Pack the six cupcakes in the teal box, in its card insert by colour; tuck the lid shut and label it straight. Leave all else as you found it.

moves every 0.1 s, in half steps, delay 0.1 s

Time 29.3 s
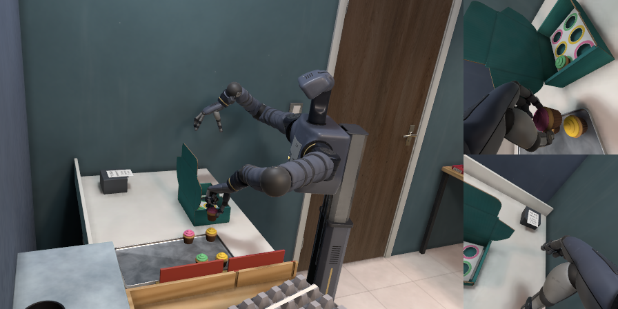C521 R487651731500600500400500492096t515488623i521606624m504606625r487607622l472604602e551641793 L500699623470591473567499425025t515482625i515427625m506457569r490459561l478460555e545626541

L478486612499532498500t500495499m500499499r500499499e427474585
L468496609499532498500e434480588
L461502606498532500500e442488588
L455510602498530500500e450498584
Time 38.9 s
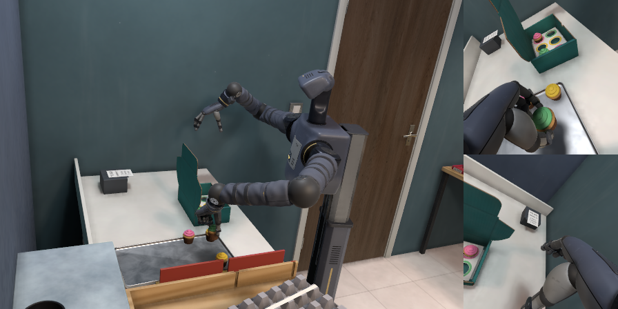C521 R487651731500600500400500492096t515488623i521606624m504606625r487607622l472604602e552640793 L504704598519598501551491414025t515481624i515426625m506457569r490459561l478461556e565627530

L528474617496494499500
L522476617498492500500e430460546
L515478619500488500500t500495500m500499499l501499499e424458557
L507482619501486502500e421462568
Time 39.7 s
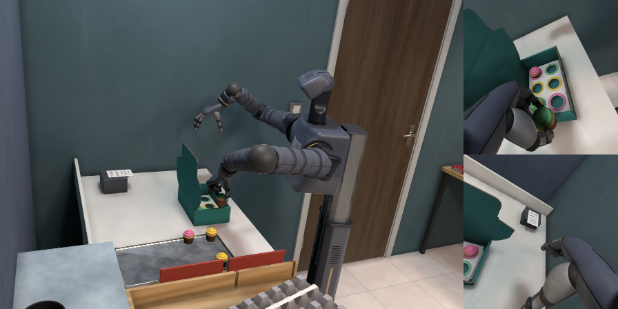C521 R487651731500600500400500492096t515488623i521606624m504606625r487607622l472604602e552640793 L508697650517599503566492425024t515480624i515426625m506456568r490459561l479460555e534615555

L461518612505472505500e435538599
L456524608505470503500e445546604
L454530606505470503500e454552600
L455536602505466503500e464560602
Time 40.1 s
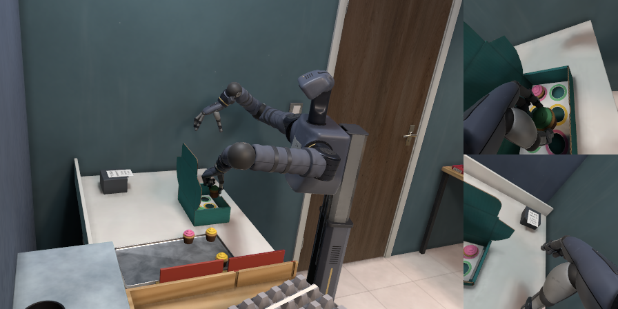C521 R487651731500600500400500492096t515488623i521606624m504606625r487607622l472604602e551640793 L499701675513599509580496440024t515480624i515426625m506456568r490459561l479460555e519622577

L457540594505464503500e474560601
L466544568505466503500e488556579
L477536540505472503500i500505499
L488522514503482503500
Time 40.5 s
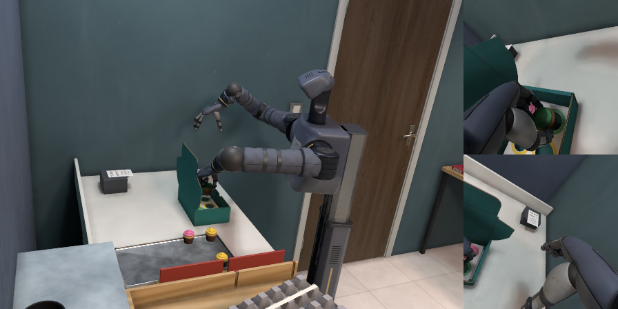C521 R487652732500600500400500492096t515488623i521606624m504606625r487607622l472604602e552640793 L492709693508599515592499460024t515480624i515426625m506456568r490459561l479460555e513634597

L496508501
hold
hold
hold
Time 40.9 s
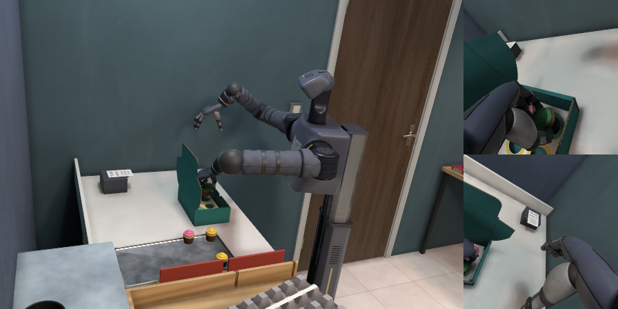C521 R487651731500600500400500492096t515488623i521606624m504606625r487607622l472604602e552640793 L491711694506598517594501465023t515480624i515427625m506456568r490459561l479460555e513638601

hold
L499500498
hold
hold
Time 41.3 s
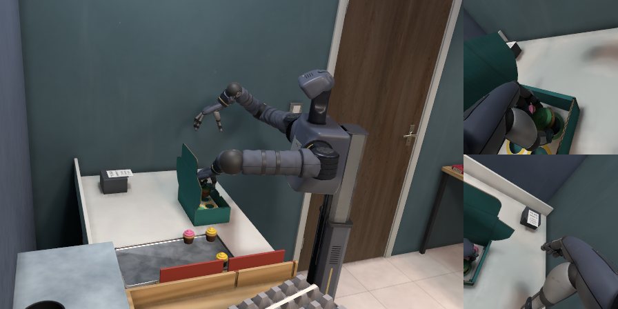C521 R487651731500600500400500492096t515488623i521606624m504606625r487607622l472604602e552640793 L490711694506598517594500465023t515480624i515427625m506456568r490459561l479460555e513638600

L500500498
hold
hold
L500514502
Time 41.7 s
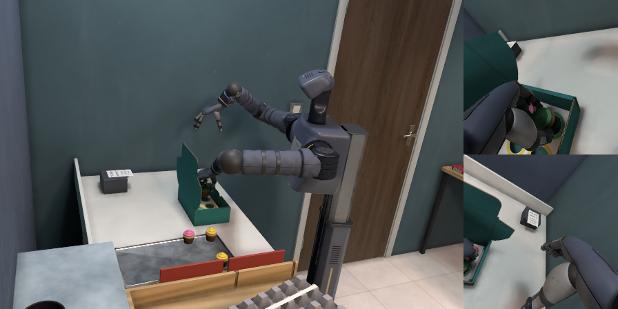C521 R487651732500600500400500492096t515488623i521606624m504606625r487607622l472604602e552640793 L490711694506598517594500465023t515480624i515428625m506456568r490459561l479460555e513638600

L498526501
L498530501
L500528500
L500524500
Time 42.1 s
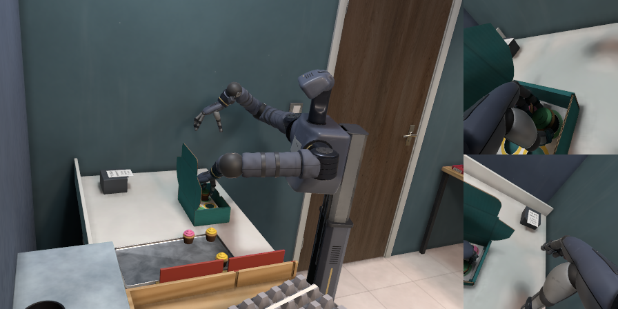C521 R487651732500600500400500492096t515488623i521606624m504606625r487607622l472604602e552640793 L490717694506598517594500465023t515480624i515428625m506456568r490459561l479460555e513641601

L502520500e500508506
L502512500
hold
hold
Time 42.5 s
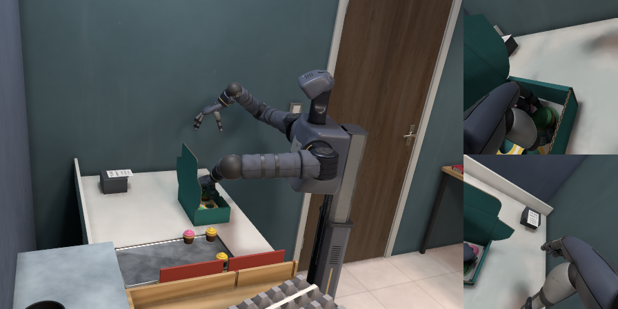C521 R487651731500600500400500492096t515488623i521606624m504606625r487607622l472604602e552640793 L490720694506598517594500465023t515480624i515428625m506456568r490459561l479460555e514644602

hold
hold
hold
hold
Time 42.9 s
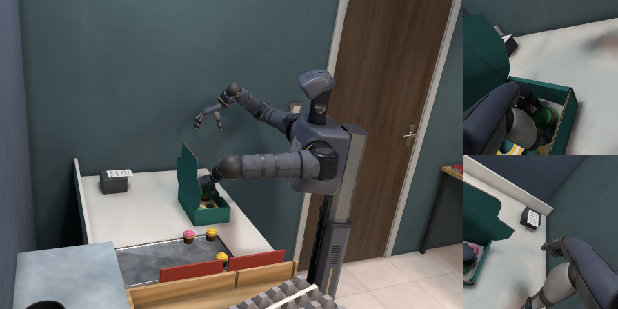C521 R487651731500600500400500492096t515488623i521606624m504606625r487607622l472604602e552640793 L490720694506598517594500465023t515480624i515428625m506456568r490459561l479460555e514644602

hold
Lt500498500i501502500
Lt501500500i500500501
Lt500502500i500498500
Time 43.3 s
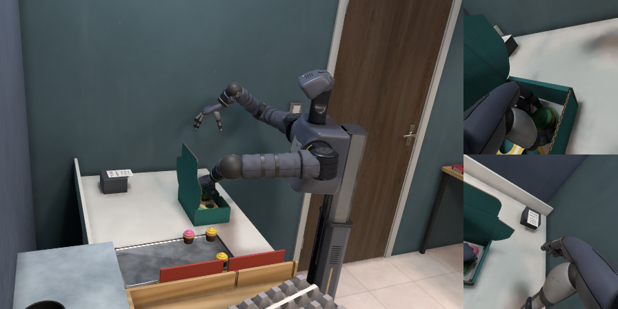C521 R487651731500600500400500492096t515488623i521606624m504606625r487607622l472604602e552640793 L490720694506598517594500465024t515480624i515427625m506456568r490459561l479460555e514644602

Lt500503500i500497500
Lt500504500i500496499
Lt500508500i500492500m500500502r500500501l500500501
Lm500501504r500500502l500501502
